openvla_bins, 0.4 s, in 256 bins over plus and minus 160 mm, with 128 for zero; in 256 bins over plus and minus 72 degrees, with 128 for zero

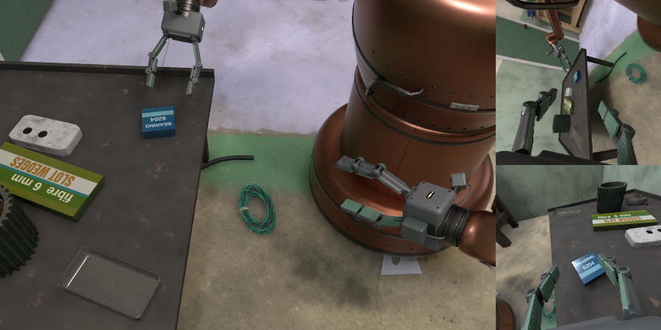R -190 -198 1104, -20 98 -3, -98 -20 3, 88. L 187 39 830, -73 -29 62, 21 77 60, 95. Camera 861, 0 -61 -79

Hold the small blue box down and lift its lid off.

104 129 156 150 122 111 163 88 105 154 68 109 168 176
